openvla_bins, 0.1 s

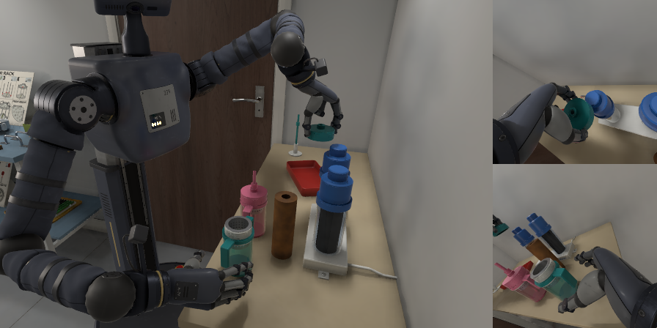R -47 203 621, 35 -5 94, 93 17 -34, 94, tips 15 -8 124, 21 101 126, 4 101 125, -12 102 122, -28 101 104. L 190 -88 770, -1 90 43, -91 17 -37, 63, tips 15 -9 124, 24 -86 126, 6 -87 126, -10 -43 56, -22 -41 51. Base. Camera 524, 1 -91 -42

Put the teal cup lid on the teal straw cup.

128 128 128 128 128 128 250 128 128 128 128 128 128 128 128 128 128 128 128 128 128 128 114 137 118 127 133 131 127 128 128 128 128 128 128 128 128 128 128 128 128 128 128 128 128 128 128
